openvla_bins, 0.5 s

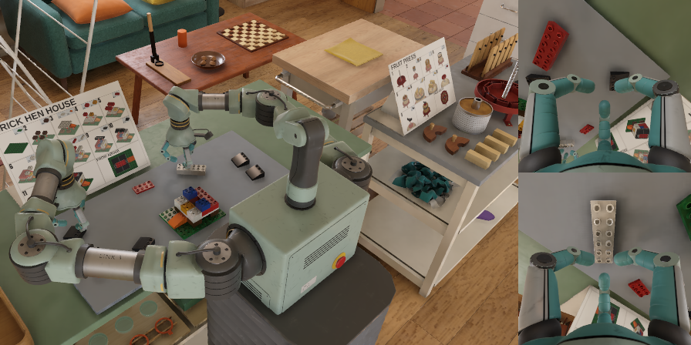R -256 -36 1662, -6 76 65, -51 54 -67, 32, tips 0 -24 132, 21 12 132, -21 12 133. L -501 138 1355, -5 76 65, -95 16 -26, 32, tips 0 24 132, 21 -12 132, -20 -12 132. Base. Camera 1965, 6 -76 -65

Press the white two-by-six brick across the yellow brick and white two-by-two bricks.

128 140 139 128 128 128 58 128 128 128 128 128 128 128 128 128 128 128 128 128 128 128 57 128 128 128 128 128 128 128 128 128 128 128 128
